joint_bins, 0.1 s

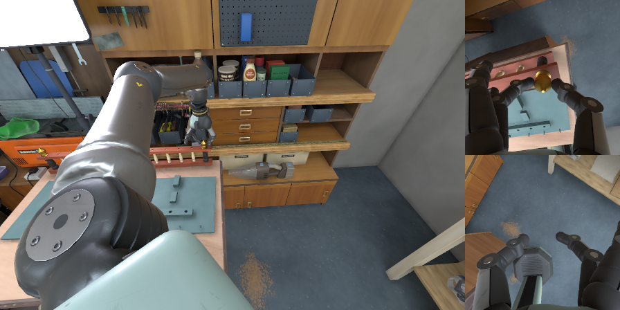R joints 112 46 -113 126 -70 -17 -102, 533 -204 220, 43 -1 -90, -2 -100 0, 40, tips 0 -30 145, 23 102 129, 0 28 147, -23 103 129. L joints 107 63 -136 51 -70 25 -158, 492 684 139, 0 0 -100, 53 -85 0, 25, tips 0 23 145, 23 -78 145, 0 -20 146, -23 -78 145. Torso joints 933. Base. Head 48 42. Camera 111 64 706, 50 55 -67, 74 -67 0

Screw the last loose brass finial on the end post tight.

128 128 128 128 128 128 128 82 128 128 128 128 128 128 128 128 128 128 128 128 123 129 139 126 123 123 169 64 128 130 128 128 128 128 128 126 128 128 128 128 128 128 128 128 128 128
